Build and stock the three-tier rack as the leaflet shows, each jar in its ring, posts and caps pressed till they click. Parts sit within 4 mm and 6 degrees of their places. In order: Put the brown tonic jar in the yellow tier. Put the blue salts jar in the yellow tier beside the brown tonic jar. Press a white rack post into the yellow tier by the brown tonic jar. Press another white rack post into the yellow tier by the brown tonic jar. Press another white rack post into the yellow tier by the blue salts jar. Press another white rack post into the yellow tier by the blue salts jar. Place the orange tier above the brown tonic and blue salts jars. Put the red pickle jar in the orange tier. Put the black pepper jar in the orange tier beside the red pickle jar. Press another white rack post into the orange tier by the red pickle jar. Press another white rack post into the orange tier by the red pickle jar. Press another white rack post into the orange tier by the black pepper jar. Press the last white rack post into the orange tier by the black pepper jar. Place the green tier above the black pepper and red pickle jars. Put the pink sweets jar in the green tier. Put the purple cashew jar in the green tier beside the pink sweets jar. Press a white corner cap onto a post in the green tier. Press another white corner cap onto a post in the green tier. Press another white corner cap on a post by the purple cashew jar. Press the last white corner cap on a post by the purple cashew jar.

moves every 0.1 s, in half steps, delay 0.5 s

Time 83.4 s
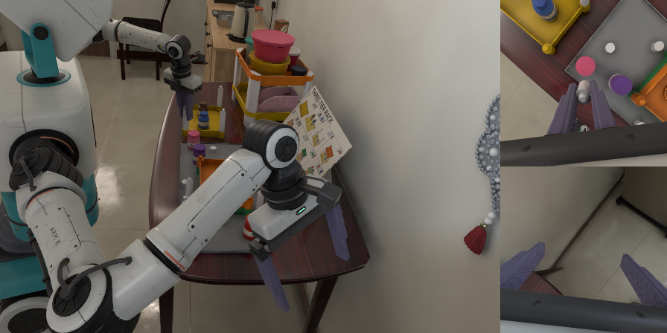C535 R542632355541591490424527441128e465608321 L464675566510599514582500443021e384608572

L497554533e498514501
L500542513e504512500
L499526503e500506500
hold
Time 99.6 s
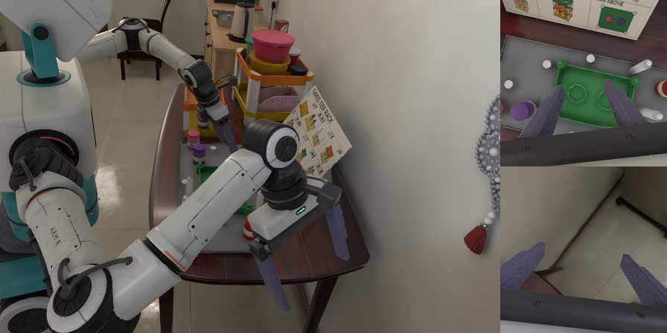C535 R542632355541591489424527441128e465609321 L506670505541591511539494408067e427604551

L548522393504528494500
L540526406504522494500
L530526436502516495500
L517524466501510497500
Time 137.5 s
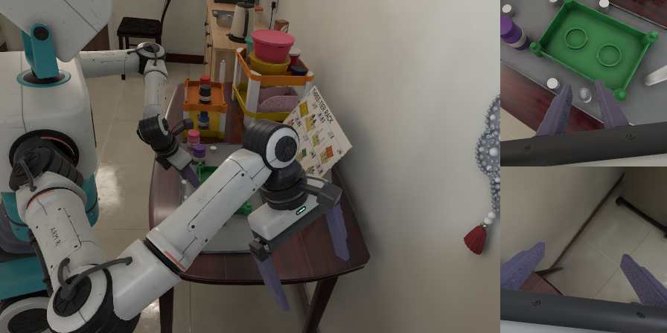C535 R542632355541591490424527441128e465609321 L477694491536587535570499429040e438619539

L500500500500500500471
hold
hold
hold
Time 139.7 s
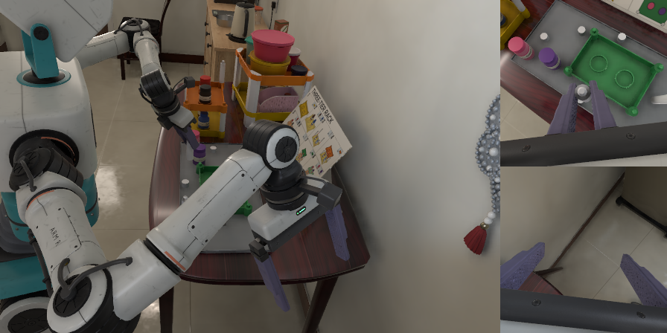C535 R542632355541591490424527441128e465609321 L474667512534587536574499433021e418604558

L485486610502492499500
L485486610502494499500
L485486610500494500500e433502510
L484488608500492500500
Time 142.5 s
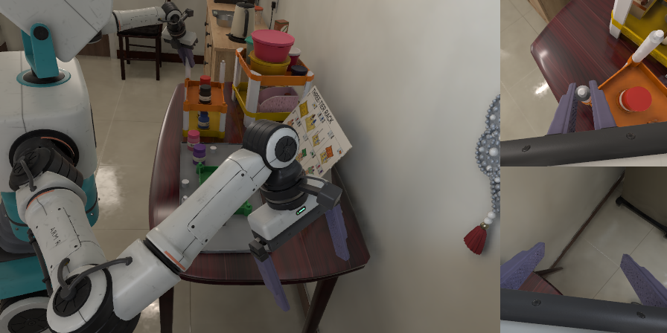C535 R542632355541591490424527441128e465609321 L456660646522587545591499458021e381609573

L500512500
L500512500
L500510500
L500510500
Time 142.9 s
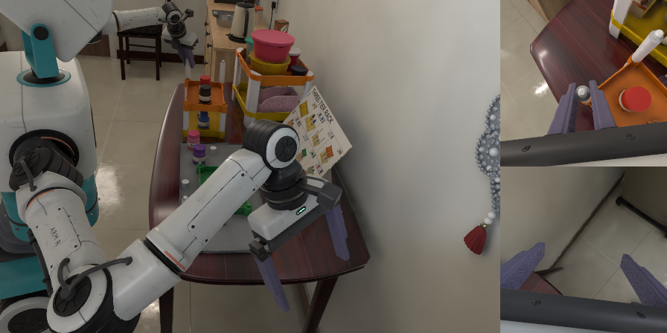C535 R542632355541591489424527441128e465609321 L457660646522587545591499458021e381609573

L500516500
L500520500
L500524500
L500530500
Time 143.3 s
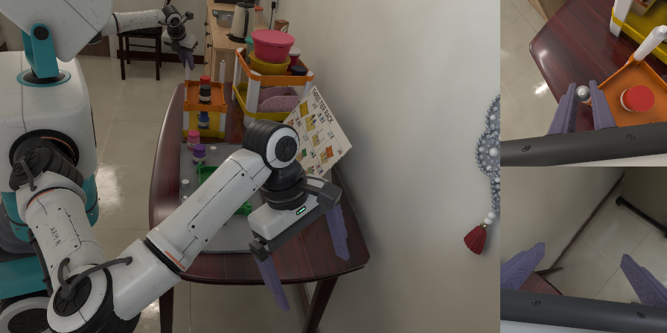C535 R542632355541591490424527441128e465609321 L456663646522587545591499458021e380610573

L500534500
L501504502498500501500
hold
hold
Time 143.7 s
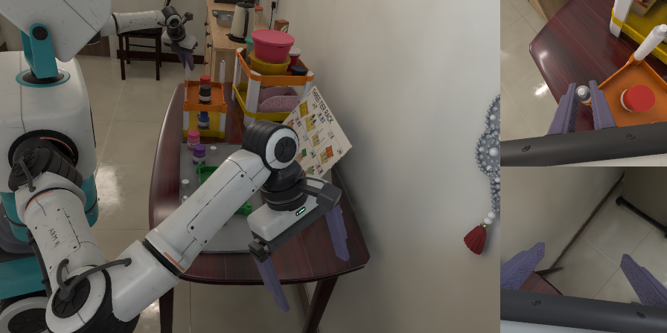C535 R542632355541591490424528441128e465609321 L456663646522586546591499458021e380610573

hold
hold
hold
L499504498498500501516
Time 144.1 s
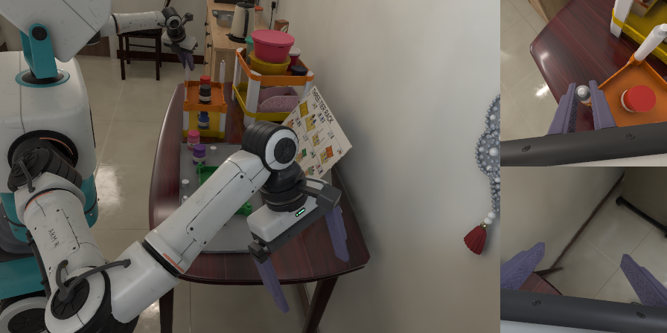C535 R542632355541591490424527441128e465609321 L457663647522586546591500458021e380610573

hold
hold
hold
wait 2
L500496500
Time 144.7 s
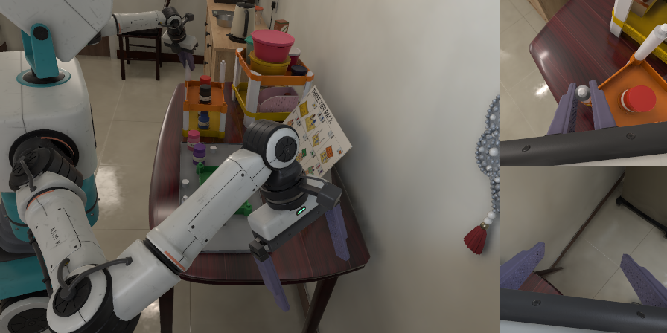C535 R542632355541591490424527441128e465609321 L457663646521586546591500458021e381610573

L500486500
L500470500
L502444499
L501426497500500500504
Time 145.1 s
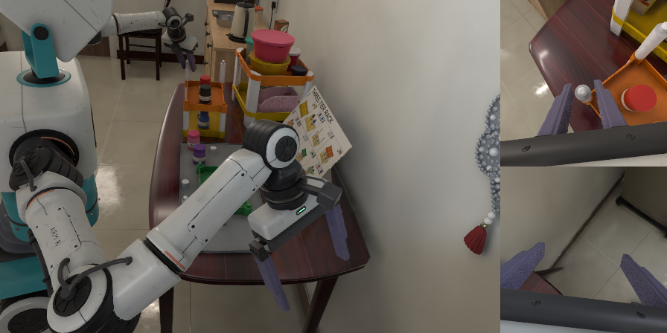C535 R542632355541591489424527441128e465609321 L456664646521587545591500458037e381610573

L500432489
L499448479
L500468447
L501482415
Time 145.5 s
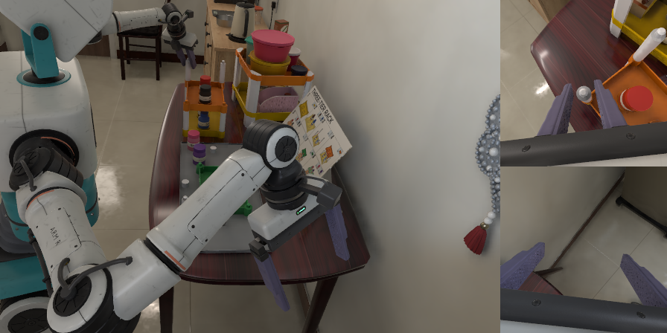C535 R542632356541591489424527441128e465609321 L456657646521587545591500458037e381608573

L502494389
L503504375498500501500
L506512370496502501500
L508516371496504501500e485498499
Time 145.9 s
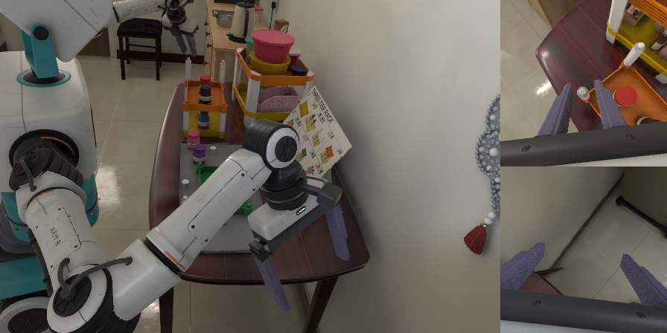C535 R542632356541591489424527441128e465609321 L457645640521587545591500458041e379605573

L508520371494506502500e497492499
L509522369492508503500
L512526370493508505500
L514528369495508504500
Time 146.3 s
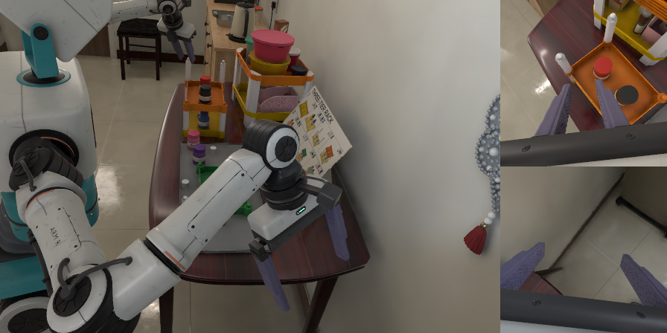C535 R542632355541591489424527441128e465609321 L457645614522586545590500457041e371606573

L516530370495510504500
L516530370493512505500
L518532370493512505500e564488494
L519532372493510505500e574482488
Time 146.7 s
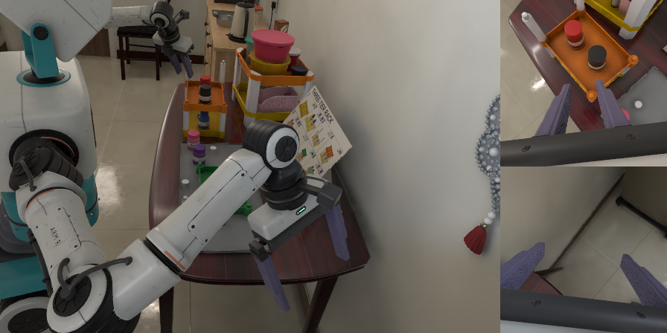C535 R542632355541591489424527441128e465609321 L459649586523588542588500453041e372605573

L520532373493510505500
L520532373492512503500
L520532373492512503500
L520530373495512504500
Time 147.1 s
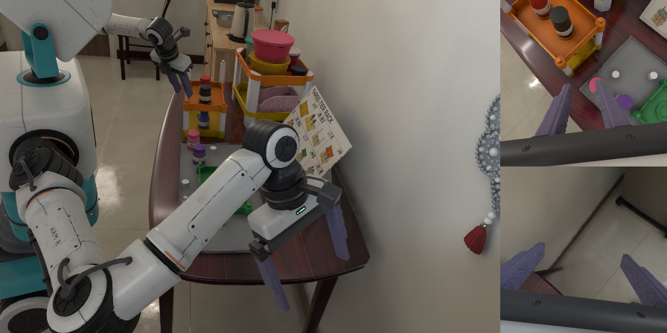C535 R542632356541591489424527441128e465608321 L462655558524589538584501446041e383604572

L522530373495510504500e602496448
L522530375494510502500e597498439
L520530375494510502500e592506432
L520532375494510502500e589512423
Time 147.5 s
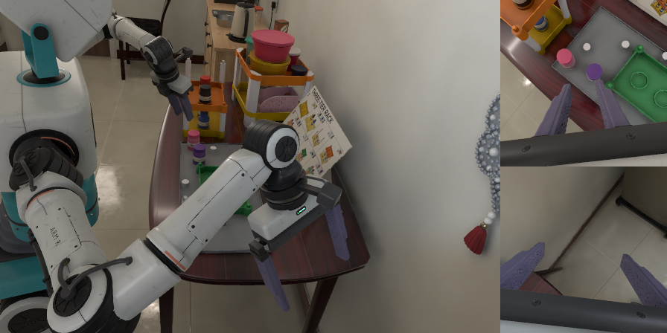C535 R542632356541591489424527441128e465609321 L466662530524591533579501439041e402602567

L522532375494508502500e583512412
L522534379496508501500
L518536391496506501500
L516534409
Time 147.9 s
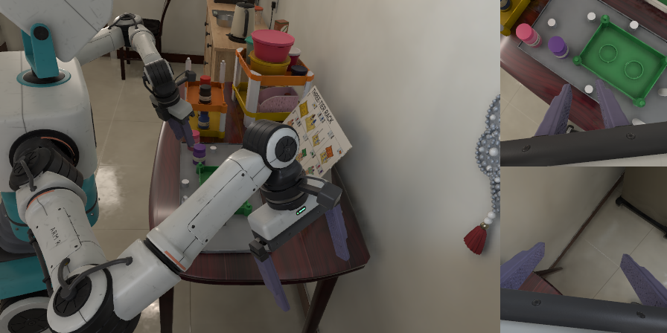C535 R542632355541591489424527441128e465609321 L470669503524593528575501434041e425602552

L510530441
L506524470
L502514489
hold
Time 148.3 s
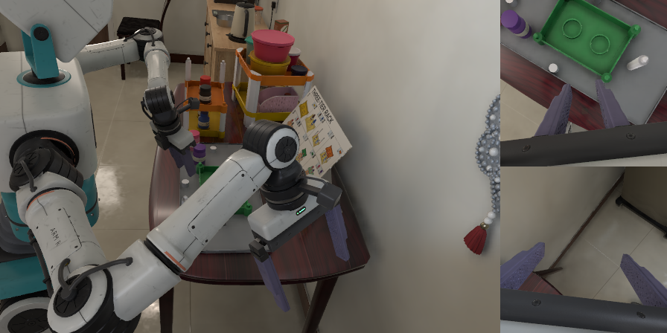C535 R542632355541591489424527441128e465609321 L475676476524594525571501430041e441606532

hold
L501500502
hold
hold
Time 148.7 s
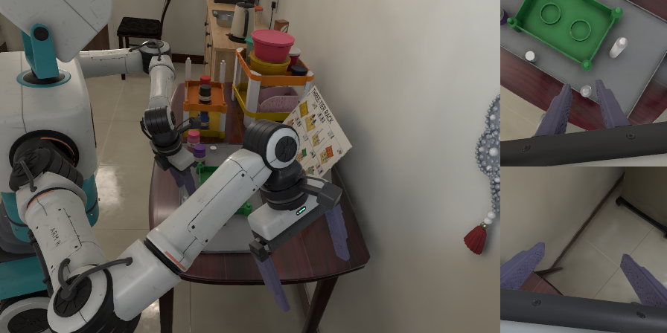C535 R542632356541591489424527441128e465609321 L476682468524594524571500430041e445609524

L500510500
L501524502500502500500
L503542501
L500556500
L500558500
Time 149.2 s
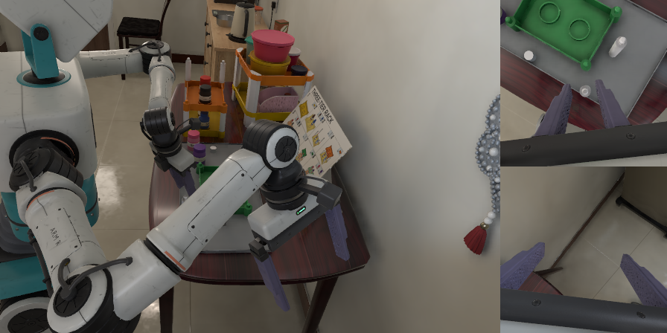C535 R542632356541591490424527441128e465609321 L476682468524594524571500429041e445609525

L500552500
L500540500
L499526498
L499512498
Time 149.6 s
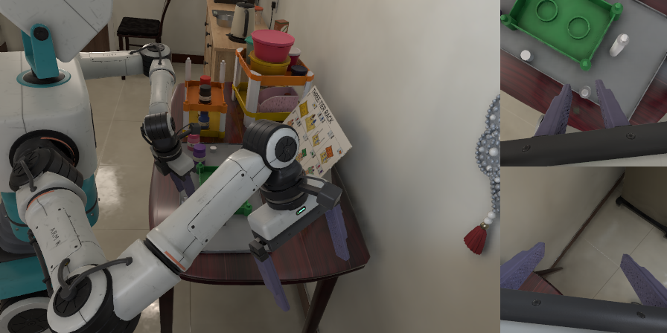C535 R542632355541591489424527441128e465609321 L476688468524594524570500429041e446613524

L500504500
hold
L500500500500500500470
hold
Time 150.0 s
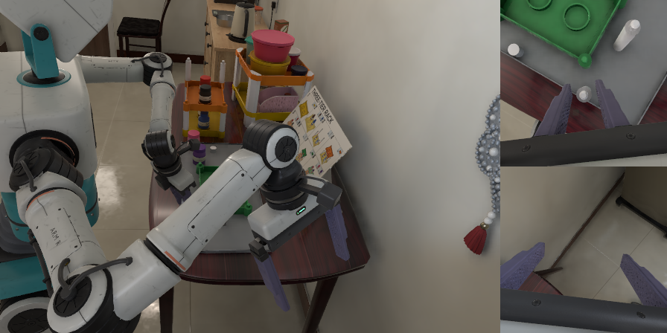C535 R542632355541591489424527441128e465609321 L476699468524594524570500429041e446619523

hold
hold
hold
hold
L500498500
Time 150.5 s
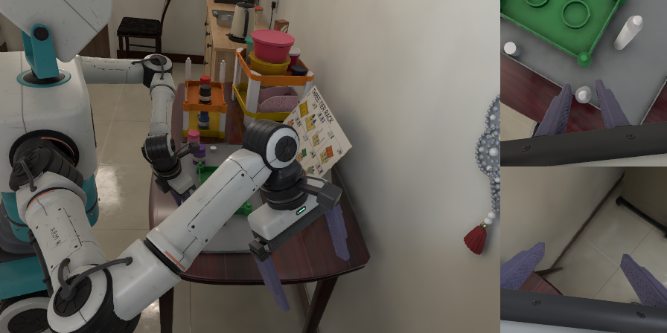C535 R542632355541591490424527441128e465609321 L476700468524594524570500429041e446619523

L500486500
L501470504
L502450516
L505434537
L511442566
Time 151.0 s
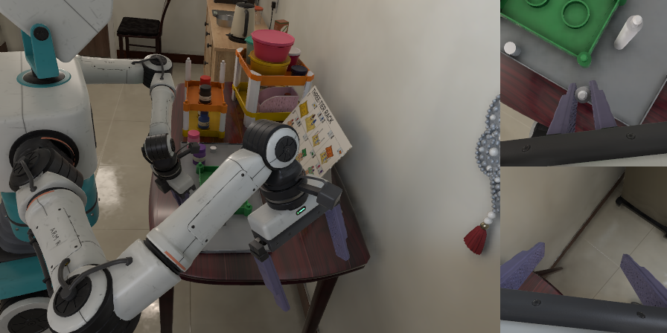C535 R542632355541591489424527441128e465609321 L476700468524594524570500429021e446619523

L516458590
L516468603
L517468605
L517468605e441476566
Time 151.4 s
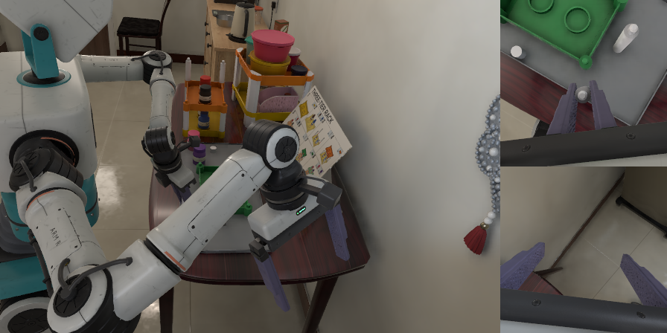C535 R542632355541591490424527441128e465609321 L477691470524594524570500429021e444613528

L517470605e443478555
L517470605
L516470603
L517468605
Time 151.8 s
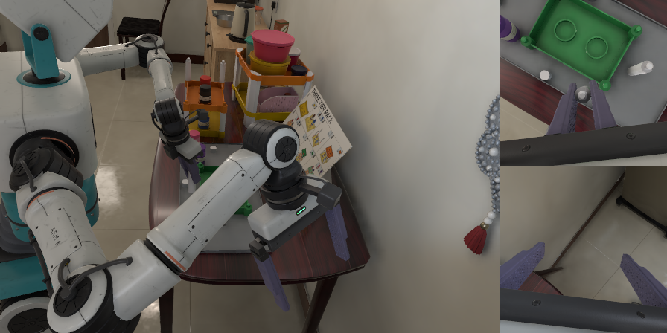C535 R542632356541591490424527441128e465609321 L480682490524594523570500429021e433608545

L517470605
L517470605
L518468602
L518468602
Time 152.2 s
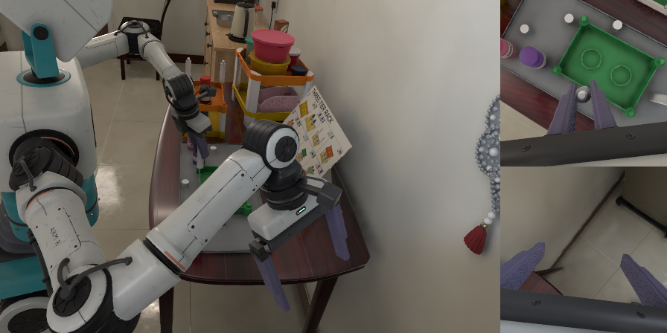C535 R542632355541591490424527441128e465609321 L484675513524594523570500429021e420605557

L517470605e471490513
L517470605
L517470605
L517470605
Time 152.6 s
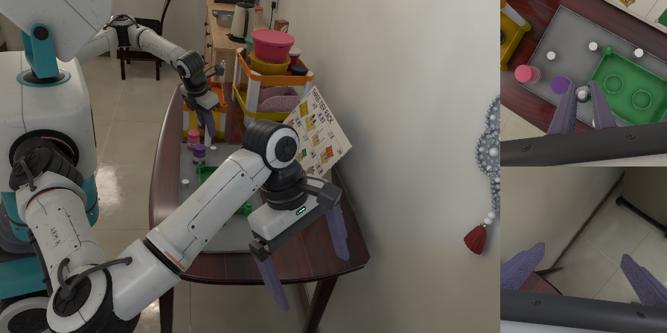C535 R542632355541591490424527441128e465609321 L488668536524594523570500429021e409604564

L516468603
L516468603
L518472602
L517494592
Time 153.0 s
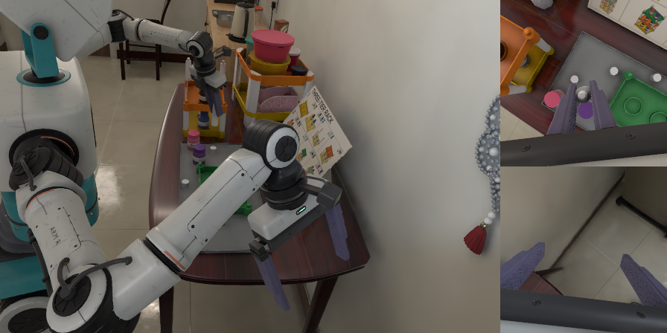C535 R542632356541591490424527441128e465608321 L492662559524594523570500429021e404602566

L513516576
L508528546
L504528516
L503518501
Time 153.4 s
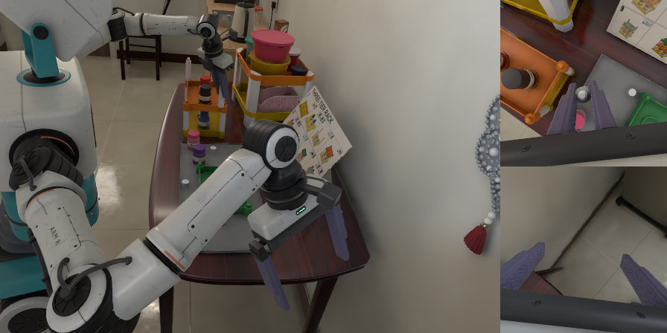C535 R542632355541591490424527441128e465608321 L496655582524594523570500429021e406602565

hold
hold
hold
hold
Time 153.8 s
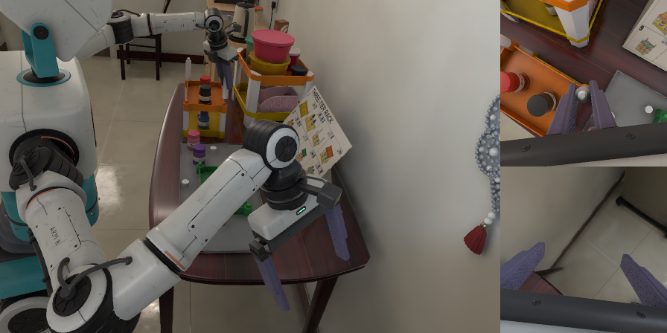C535 R542632356541591489424527441128e465608321 L498658595524594523570500429021e409604564

L500502500
L497504499
L496508500
L496510500
L498512501
L498512501
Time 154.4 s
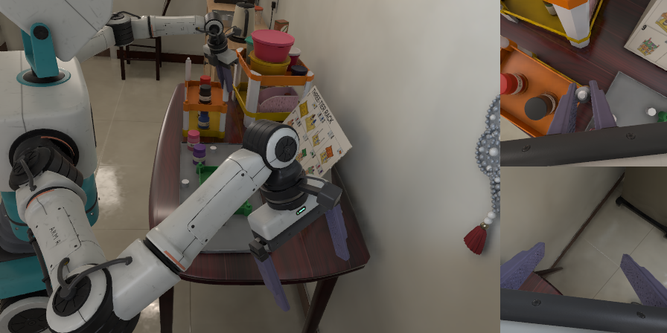C535 R542632355541591490424527441128e465608321 L498659595524594524570500429021e409605564

L498510501
L500510500
L500512500
L500512500
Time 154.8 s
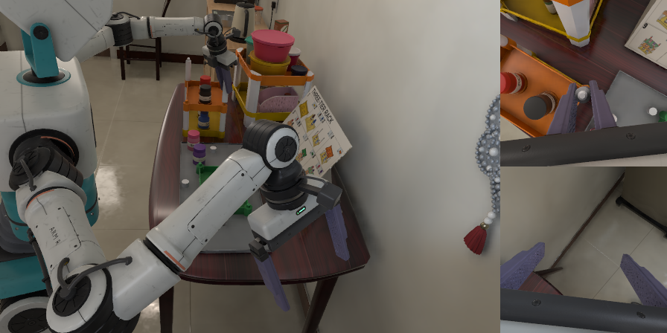C535 R542632356541591490424527441128e465608321 L498661595524594524570500429021e408605565

L500510500
L500514500
L500518500
L500522500
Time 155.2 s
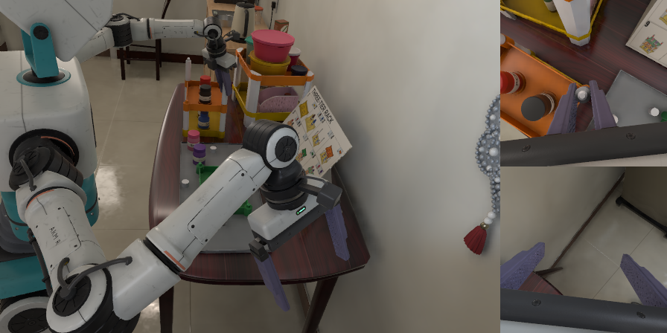C535 R542632356541591489424527441128e465608321 L498664595524594524570500429021e408607565

L500528500
L500532500
L501504502500500500500
hold
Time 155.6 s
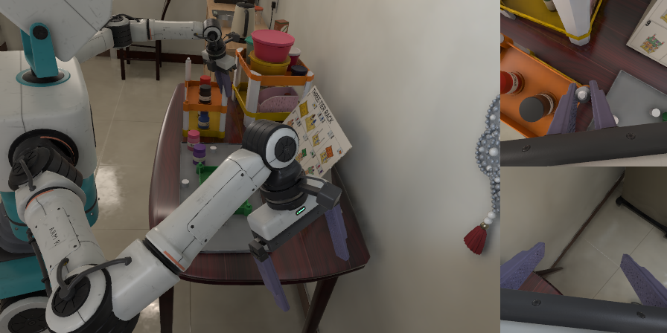C535 R542632355541591490424527441128e465608321 L497664595525594524570500429021e407607565

hold
L500504500500500500500
hold
hold
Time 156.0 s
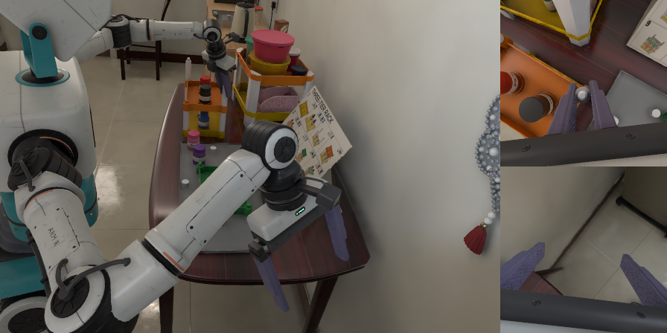C535 R542632355541591490424528441128e465608321 L498665595525594525570500429021e407607565

L500500500
hold
hold
hold
